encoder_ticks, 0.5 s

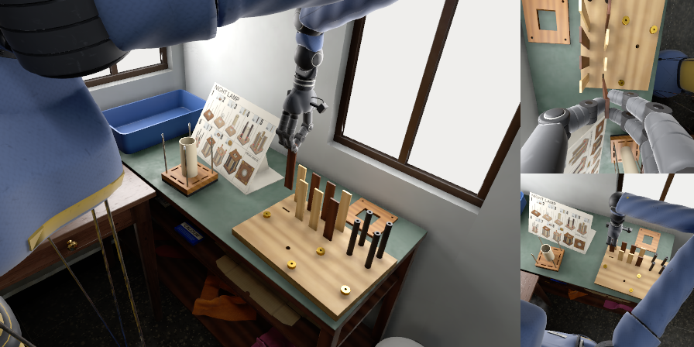R joints 103 36 -124 105 -62 7 -10, 724 -218 1046, -6 2 -100, -97 22 6, 0, tips 0 -12 176, 15 10 178, -15 11 177. Torso joints 915. Camera -178 -670 1611, 70 44 -56, 56 -83 5
3218,2462,638,3245,1339,2124,1929,0,0,-12,176,15,10,178,-15,11,177,915

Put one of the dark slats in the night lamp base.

3275,2381,693,3252,1287,2199,2003,0,0,6,167,15,-5,171,-15,-1,172,915
